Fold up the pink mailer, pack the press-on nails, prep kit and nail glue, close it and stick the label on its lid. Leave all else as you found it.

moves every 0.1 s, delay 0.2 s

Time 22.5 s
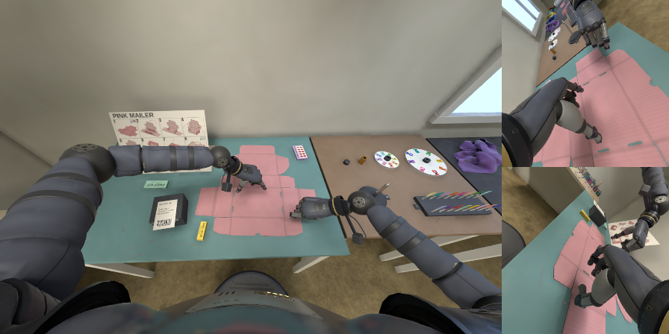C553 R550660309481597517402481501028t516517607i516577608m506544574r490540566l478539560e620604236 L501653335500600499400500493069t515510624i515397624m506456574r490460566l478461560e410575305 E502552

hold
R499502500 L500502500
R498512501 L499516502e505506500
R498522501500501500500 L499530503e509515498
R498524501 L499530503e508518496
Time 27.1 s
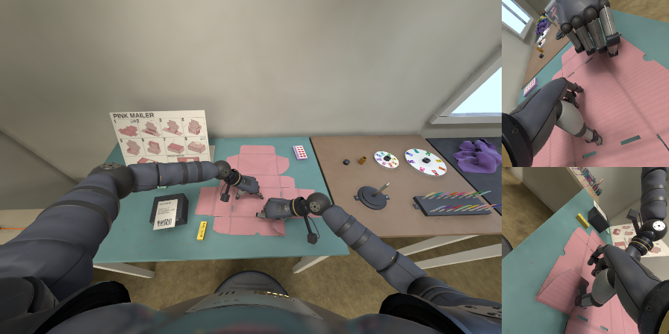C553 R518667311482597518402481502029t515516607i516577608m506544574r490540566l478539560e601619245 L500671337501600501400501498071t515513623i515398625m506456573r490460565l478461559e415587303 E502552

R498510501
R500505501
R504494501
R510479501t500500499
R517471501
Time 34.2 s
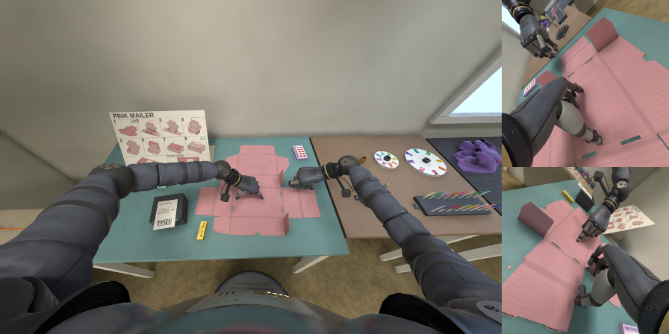C553 R556662342481598509402481502029t516516607i516577608m506544574r490540566l478539560e605609266 L500671337501600501400501498071t515513622i515398625m506456573r490460565l478461559e415587303 E502552

R535520481494499500500
R521513489
R506505498
hold
R500501501
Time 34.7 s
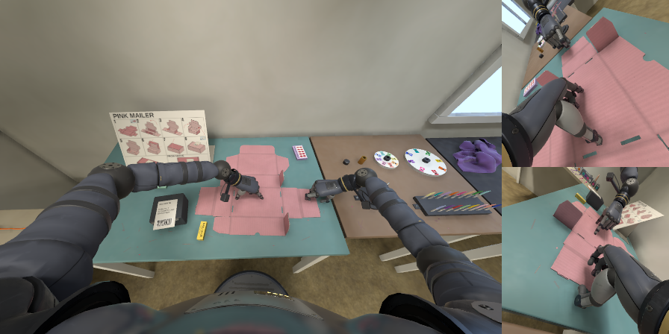C553 R572671332481598501402481503029t516516607i516577608m506544574r490540566l478539560e609608260 L500671337501600501400501498071t515513622i515398625m506456573r490460565l478461559e415587303 E502552

R500502501
R498507502
R495512502499499500500
R492510502
R491504502
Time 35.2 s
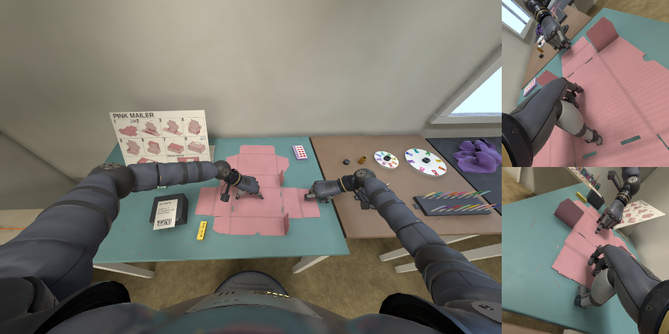C553 R571672332481598501402481502029t516516607i516577608m506544574r490540566l478539560e609609260 L500671337501600501400501498071t515513622i515398625m506456573r490460565l478461559e415587303 E502552

R495497501
R497492501500500501500
R496487501t500501499
R494484501
R491483501t499502499
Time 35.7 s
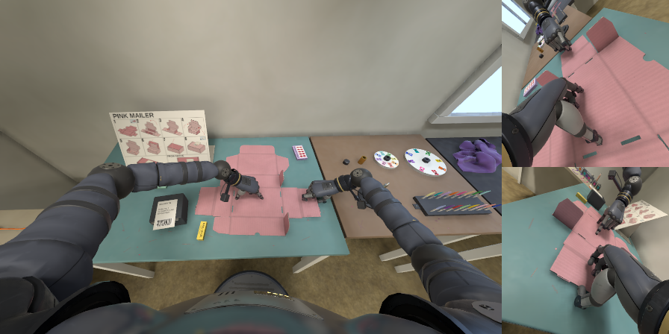C553 R568671332481598500402481502030t516515608i516577608m506544574r490540566l478539560e608609261 L500671337501600501400501498071t515514622i515398625m506456573r490460565l478461559e415587303 E502552

R488482501t499503498e506495500
R484483501
R485486501
R496494501t500503498
R511505501t500503499
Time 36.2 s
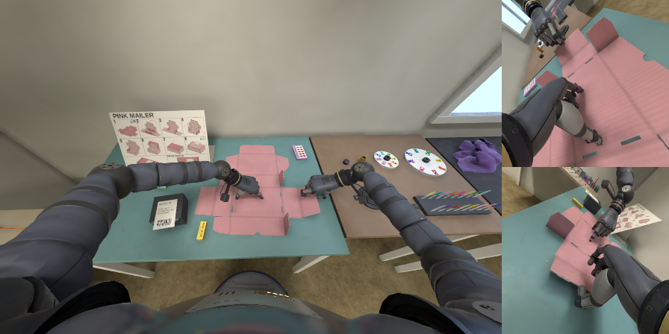C552 R564661333482598500402482502030t516516607i516577608m506544574r490540566l478539560e611606260 L499671337501600501400501498071t515514622i515398625m506456573r490460565l478461559e415587303 E502552

R523517501t500500499
R525525501t500498501
R512527501
R497524501
R485514501
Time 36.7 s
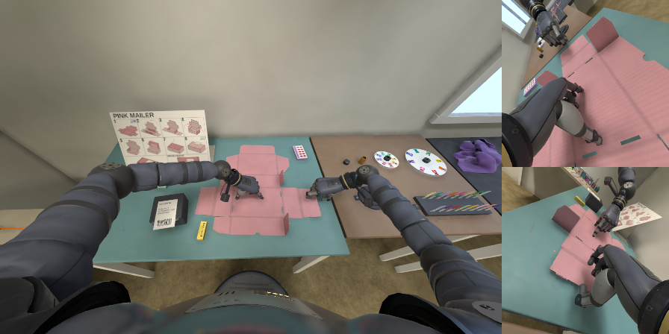C553 R572668332481598500402481502028t516518606i516577608m506544574r490540566l478539560e611607260 L500671337501600501400501498071t515513622i515398625m506456573r490460565l478461559e415587303 E502552

R479501502
R479481502
R478465501
R478464501
R478472502t499504498
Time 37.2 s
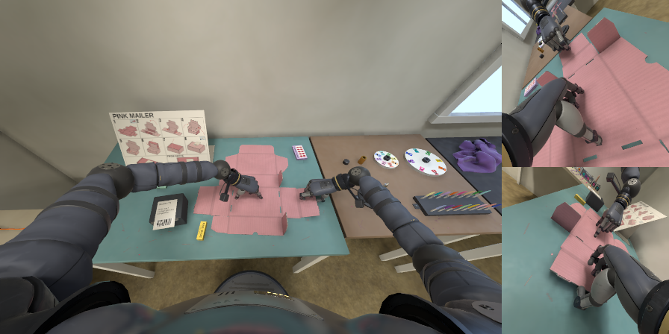C553 R564665332481598500402481502032t517514608i516577608m506544574r490540566l478539560e609608260 L499671337502600501400502498070t514514622i514401626m506456573r490460565l478461559e414587303 E502552

R481476502
R482477502
R479479502e501496506
R474482502
R473483502t499500500
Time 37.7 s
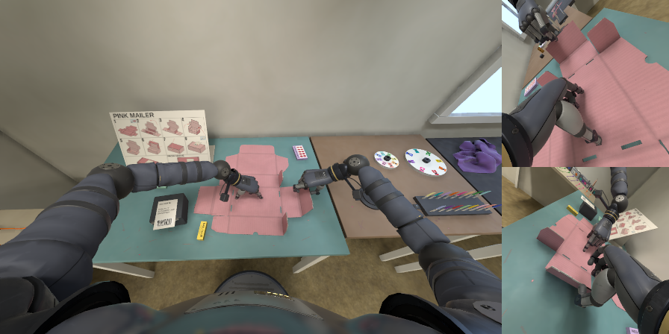C553 R553651333481598500402481502028t516518606i516577608m506544574r490540566l478539560e611606262 L499671337502600501400502498070t514513622i514400626m506456573r490460565l478461559e415587303 E502552

R473485501
R473490502
R473495502
R473497502
R472498502t500499500
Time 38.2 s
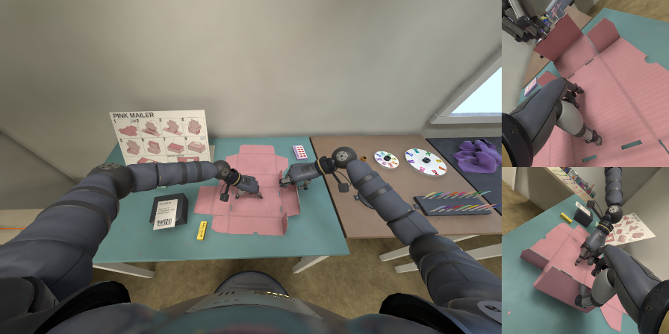C553 R539644333481598500402481502028t515517606i516577608m506544574r490540566l478539560e608607266 L500671337501600501400502498070t514513622i514400625m506456573r490460565l478461559e415587303 E502552

R467502502
R462507502t501499500
R465511502500500499500
R472512501500500498500
R482510501
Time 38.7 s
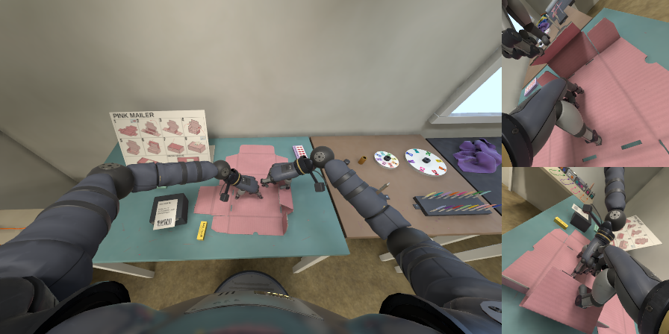C553 R521645333481598500402481502029t515517607i516577608m506544574r490540566l478539560e599610271 L500671337502600501400502498070t514513622i514400625m506456573r490460565l478461559e415587303 E502552

R493506501
R508499501
R520492501
R526488501
R527489501
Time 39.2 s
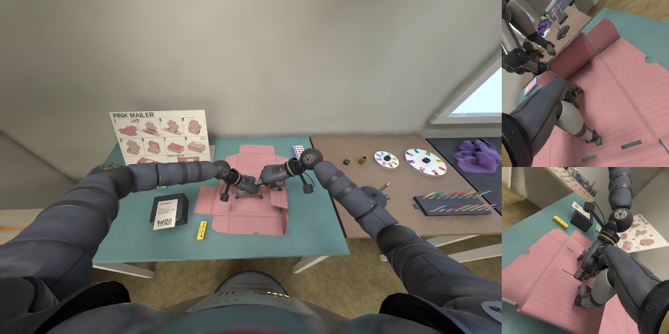C553 R517647333483599500401483502029t516517607i516577608m506544574r490540566l478539560e594612273 L500671337501600501400502498070t514513622i514400625m506456573r490460565l478461559e415587303 E502552

R529494501t500499500
R532499501
R534501501
R533502501
R531506501
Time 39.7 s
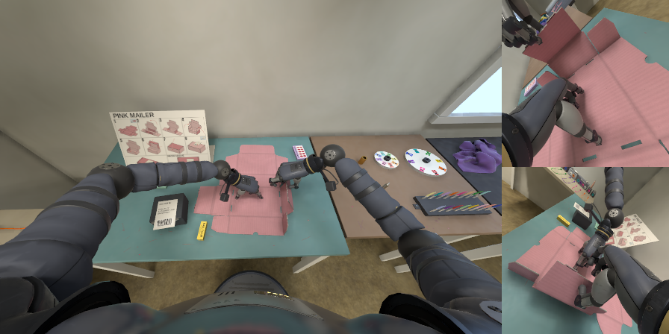C553 R535643333483599500401483502029t516516607i516577608m506544574r490540566l478539560e605607268 L500671337501600501400501498070t514513622i514400625m506456573r490460565l478461559e415587303 E502552

R529510500
R529512501
R528512501
R528508501500500498500
R525501501500500496500
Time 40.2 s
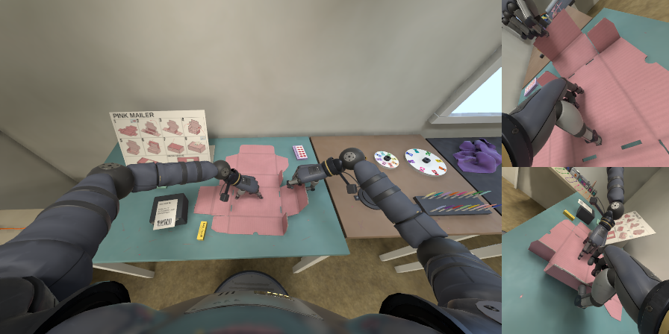C553 R550647333483598500402483502029t516516607i516577608m506544574r490540566l478539560e610606264 L500671337501600501400502498070t514513622i514400625m506456573r490460565l478461559e415587303 E502552

R518484500499500496500
R507469499499501496500
R484471497500502492500
R464481494499503488500
R472491496499502491500
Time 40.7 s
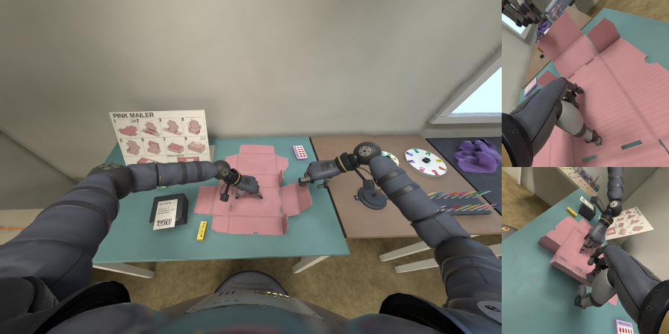C553 R558639332490599500401490503029t516516607i516577607m506544574r490540566l478539560e616601262 L499671337501600501400502498070t514513622i514400625m506456573r490460565l478461559e415587303 E502552

R490497500500501497500
hold
hold
hold
hold
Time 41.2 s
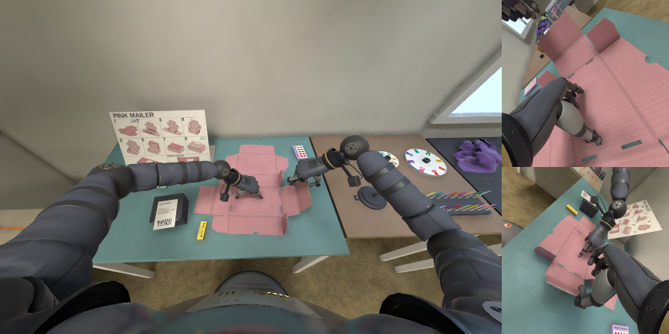C553 R549635330500600500400500505029t516516607i516577607m506544574r490540566l478539560e614600267 L499671337501600501400501498070t514513623i514400625m506456573r490460565l478461559e415587303 E502552

Rt500500501i500501502m500500501
Rt501496508i500507510m500501511r500500503l501500501
Rt503487515i502517516m499511532r499501525l502497513
Rt498478515i503523513m498539546r498527550l499509537
Rt498478508i504516507m498559537r496556550l494540546
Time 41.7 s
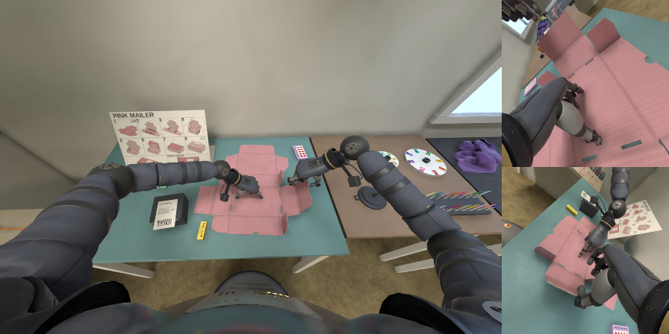C553 R549635330500600500400500505034t517514612i516583615m506543581r490540568l479539561e614600266 L500671337501600501400501498070t514513623i514400625m506456573r490460565l478461559e415587303 E502552

Rt499486502i504507502m499551518r499558529l491566527
Rt500494499i502503499m500524502r500541506
Rt499497499m500509499r501516498l499528493
Rr500509498l501509496
hold
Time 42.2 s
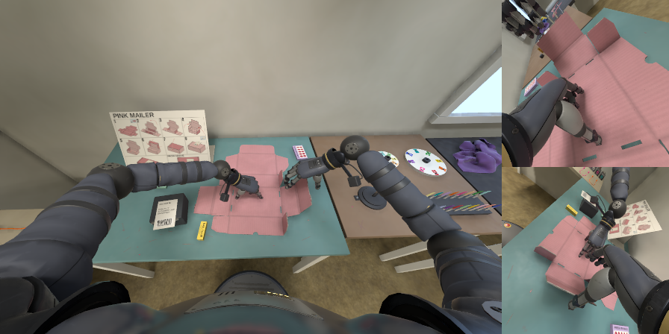C553 R549635330500600500400500505096t516490624i521603625m504603625r488601623l471599605e614600266 L500671337501600501400501498070t514513623i514400625m506456573r490460565l478461559e415587303 E502552

hold
hold
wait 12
R483513502 L498491497t501492503i501503501
R465525502 L495476495500501501500t501482504i501513502m500500499r500500499l501500499
R458529501 L482477488502504497500t501472504i501526503m500500497r500500497l501500497
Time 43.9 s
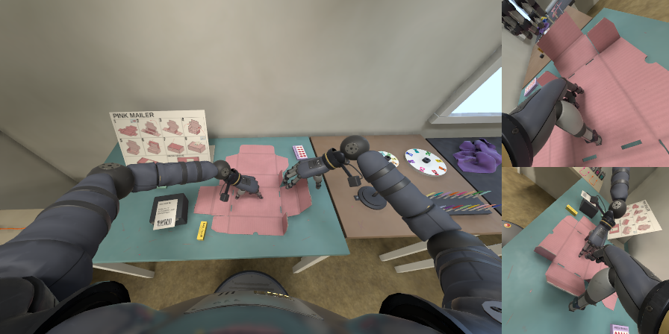C553 R549636330500600500400500506096t515488623i520601626m504606625r488607621l473603603e612602267 L499671337501600501400501498069t514512623i514400625m506456573r490460565l478461559e414586303 E502552

R458528501 L467490478503507495500t501466502i501533500e461494480
R457527500 L460499472504509494500t501505498i500494498m500500502r500500502l500500502e459499473
R459527500500501500500 L461501472505509493500t500512496i499488492e460502468
R465530500 L462503473504508493500t500513493i499487490e463504465
R472532501 L462503474504508494500t500499490i501505482m500500501e467504463
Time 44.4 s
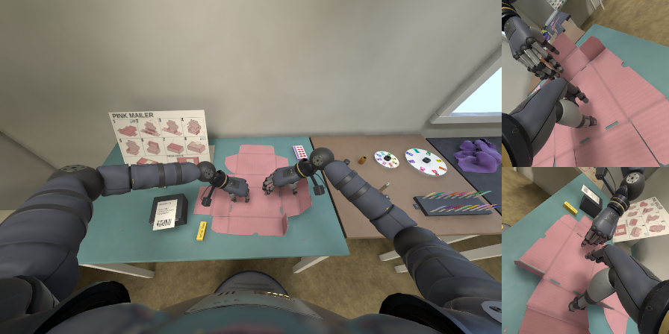C553 R528650330500600499400500505096t515488623i520601626m504606625r488607621l473603603e600609271 L488664328507600505401507508024t515481627i516428628m506456571r491460563l479461557e399582295 E502552

R484531500 L462503474504509494500t501490484i501508486e470501463
R495528500 L464505475504509494500t500493488i500503492e475500466
R500522499 L476513483503506496500t500496491i500501497e488504479
R501516499 L489519493501503498500t499496498i500503499
R501513501 L498514499t500490499i501510497m500500497r500500498l500500498
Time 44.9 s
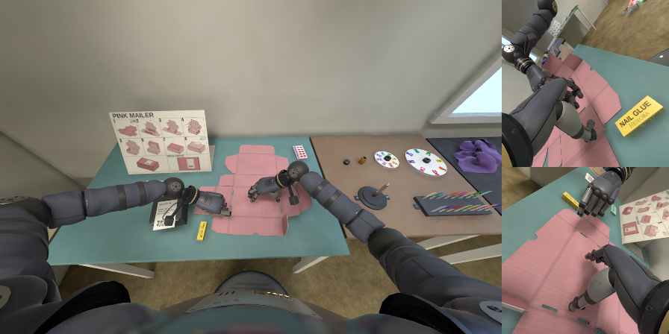C553 R515666331500600499400500506096t515488623i520601626m504606625r488607621l473603603e589615272 L467665313521597511405518524031t516486611i516422608m506456574r490460566l479461559e381583275 E502552

R501512501 L500505500500500500500t500498500i500502500m500501500r499500500l500501500
Rm499501501 Lt501502498i500497500m500500501r500500501
R501510499i501506498m498501502 Li499494501m500500502l500500501
Rt501500500 L500501502t500502499r500500501
Ri501507498m498502502
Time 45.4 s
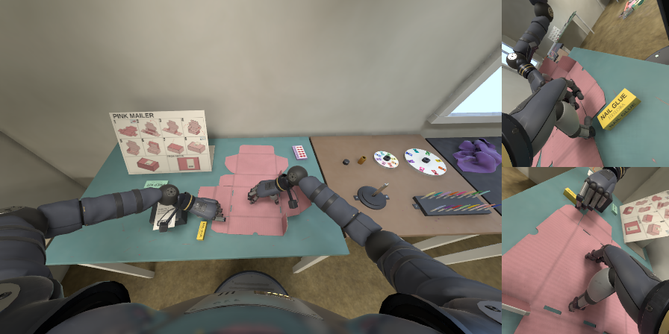C552 R515671331498600501400498506096t514488623i521601626m505606624r488607621l473603603e587617271 L464670312523597512406519527025t516481608i516426607m506457574r490460565l479461559e380586274 E502552

Ri500503499
Rt501501501i499500500m497503502
Ri500498501 L500501502
Rm497504501 L499501503
Rt501501500m497504501 L499501503
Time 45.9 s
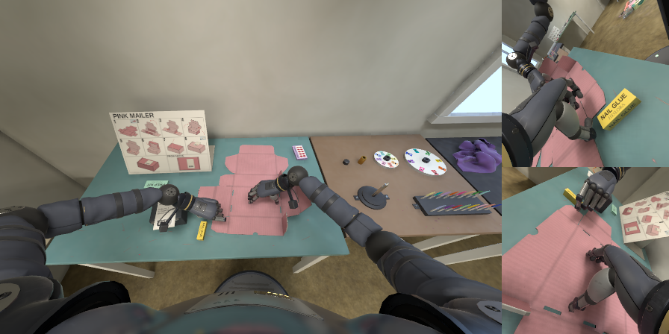C552 R515671331497600501400497506096t515487623i521607624m505605625r488607621l473603603e588617271 L464670312523597512406519527029t516483607i516422607m506456574r490460566l478461560e380586274 E502552

Rt502501500
Rm497504501
hold
hold
Rt502501500
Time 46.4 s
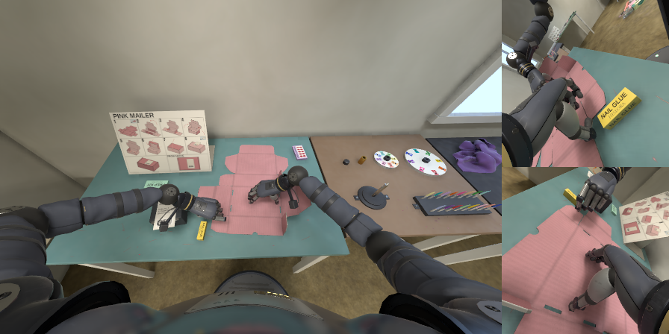C552 R515671331497600501400497506096t515488623i521606624m505606626r488607621l473603603e588617271 L464670312523597512406519527029t516483607i516422607m506456574r490460566l478461560e380586274 E502552

Rt502503500
Rt502504501m496504500
hold
hold
Rt503504501
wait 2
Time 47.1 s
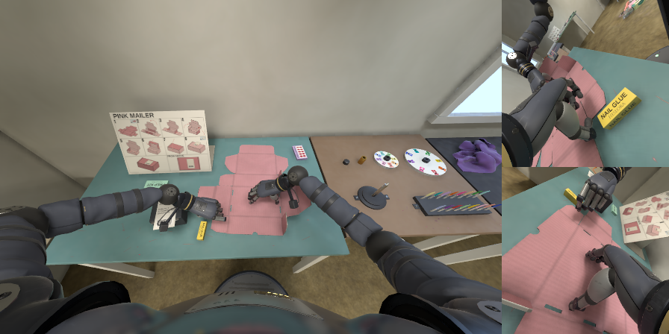C552 R515671331497600501400497505096t515489623i521606624m504607625r488607621l473603603e588617271 L464670312523597512406519527029t516483607i516422607m506456574r490460566l478461560e380586274 E502552

R500511500
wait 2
Rm497501501
hold
Rm498499501
hold
Rm498498501
Rt501504501
Rm499497502
hold
Rm499496502
hold
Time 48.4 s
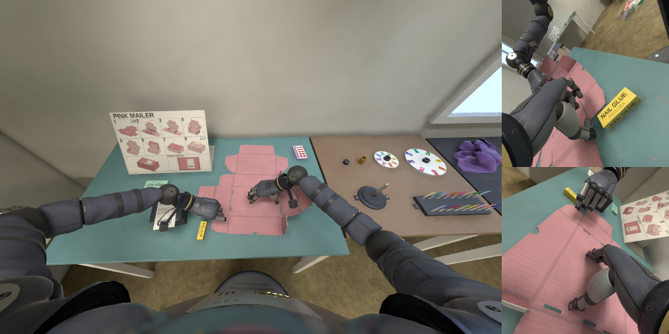C553 R515671332497600501400497506096t516488622i521606624m503608625r488607621l473603603e588617271 L464670312523597512406519527029t516483607i516422607m506456574r490460566l478461560e380586274 E502552

Rm499496502
Rm499495502
Rt500504501m500495502
hold
Rm500494502
hold
L501504502499497500500
Rm500494503 L503511503499491500500
Rm500493503 L505512503499491500500
L507507502500495500500
Rt499504501 L507500501
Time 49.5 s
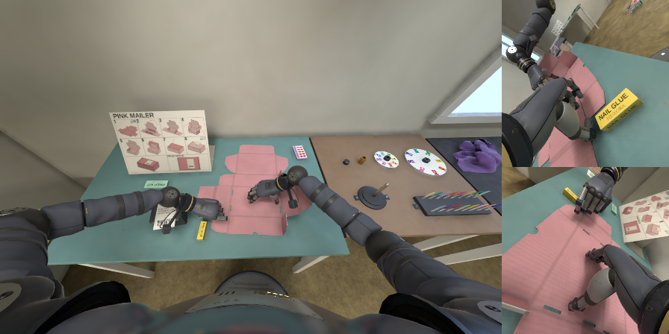C553 R515671332497600501400497506096t516488623i521606624m504608625r488607621l473603603e588617271 L465673313522597513404519519029t516483607i516422607m506456574r490460566l478461560e381587273 E502552

Rm500493502 L504495500
L504490500
L505487500t500498499
L508484501
L511482500t500497498
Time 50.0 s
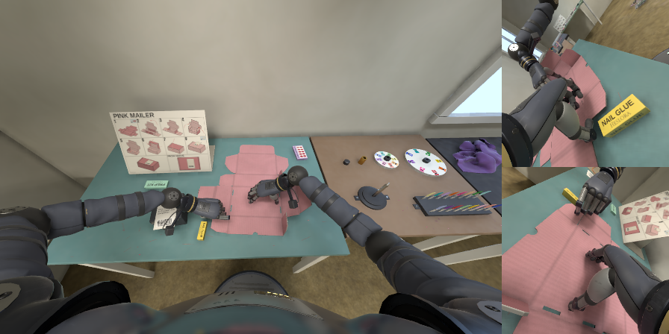C553 R515671332497600501400497506096t516488623i521606624m504607626r488607621l473603603e588617271 L467670313521597514403519516031t516485608i516422607m506456574r490460566l478461560e381586274 E502552

Rt499504500 L515482500t499497498e501490510
Rm500494501 L520482500
L526484499t499497498
L531489499
L533496499
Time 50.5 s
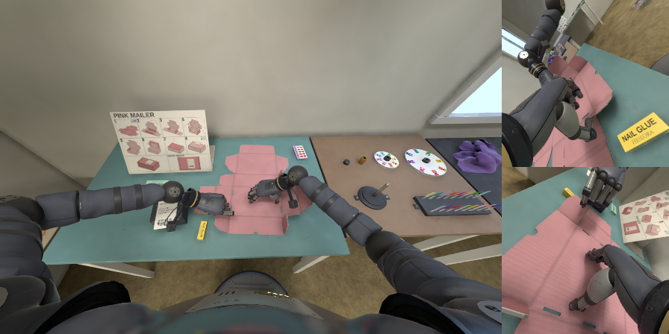C552 R515671332497600501400497506096t515489622i521606624m504606625r488607621l473603603e588617271 L473660313521597515403519516029t516484607i516422607m506456574r490460566l478461560e381581277 E502552

Rt501503501 L531503500t500501500
L527509500t500503501
Rm501493502 L523514500t500504501e519509515
L520517500t501505501e518510512
L517516500t501503501e516511508
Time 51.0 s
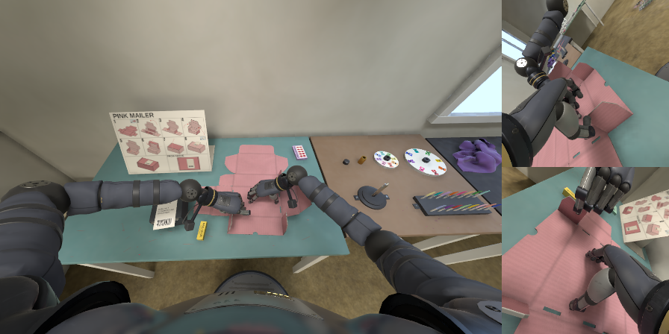C553 R514671332498600501400498506096t515490622i521606624m504607625r488607621l473603603e587617271 L488659312521597514403518517026t515481606i516422607m506456574r490460566l478461560e388582286 E502552

Rt501503501m500494503 L513518500e513512505
L509518500
L506516501
L503513501
L501510501
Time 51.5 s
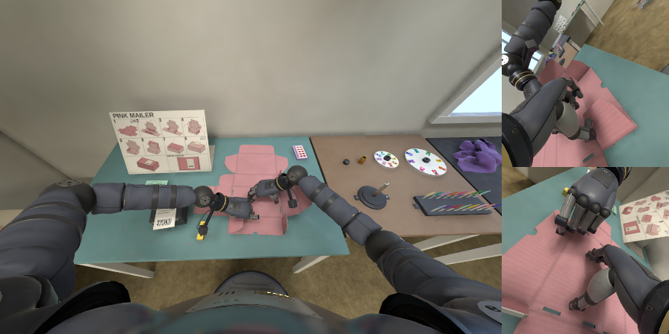C553 R514670332497600501400497506096t515490623i521606624m504606625r488607621l473603603e588617271 L496668312521597514403519517030t516484607i516422607m506456574r490460566l478461560e396588291 E502552

hold
L497493501
L491479502
L483472502t500499499
L475473502
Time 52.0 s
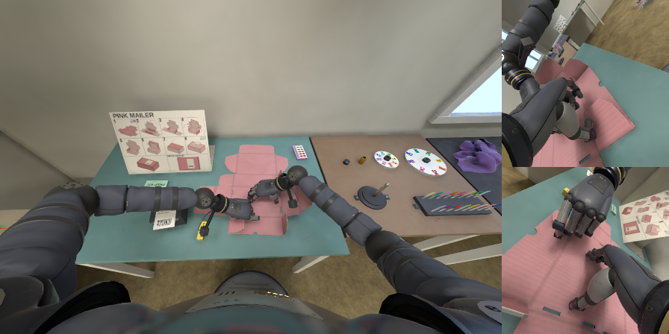C553 R515670332497600501400497506096t515490623i521606624m504606626r488607621l473603603e588617271 L495669312521597514403519517030t516485607i516422607m506456574r490460566l478461560e397589290 E502552

Rm500494501 L470480503t500499500
L468490503e478487482
L472491508
L481483518
L487489530499499500500
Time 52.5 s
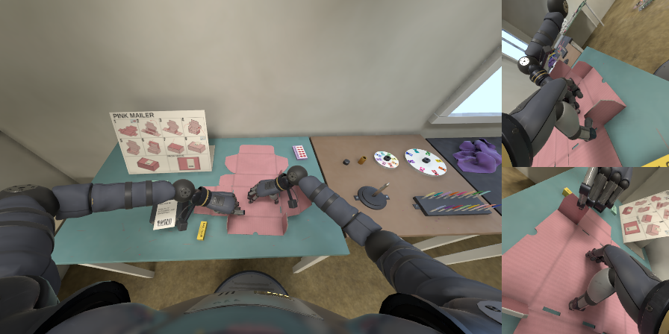C553 R515671332498600501400498506096t515490623i521606624m504606625r488607621l473603603e588617271 L480658313522597514403519517029t516483607i516422607m506456574r490460566l478461560e385581283 E502552

L488506541499497500500
Rt502502500 L488518546499496500500
L488522548500495501500e517514512
L489522548500495501500e520514514
L489521548501496500500e524516515
